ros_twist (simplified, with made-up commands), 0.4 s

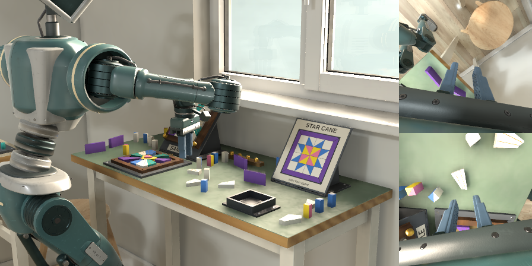R 374 -164 65, -1 0 -100, -95 -32 0, 28. L 289 398 155, 0 -1 -100, 80 60 -1, 28. Base. Camera -763 -1481 572, 65 72 -25, 74 -68 -2

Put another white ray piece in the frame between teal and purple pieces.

right_twist: {linear: {x: 0.019, y: -0.043, z: -0.029}, angular: {x: -0.01, y: 0.00, z: 0.27}}
right_gripper: {position: 0.028}
left_twist: {linear: {x: 0.000, y: 0.000, z: 0.000}, angular: {x: 0.00, y: 0.00, z: 0.00}}
left_gripper: {position: 0.028}
cmd_vel: {linear: {x: 0.000, y: 0.000}, angular: {z: 0.000}}
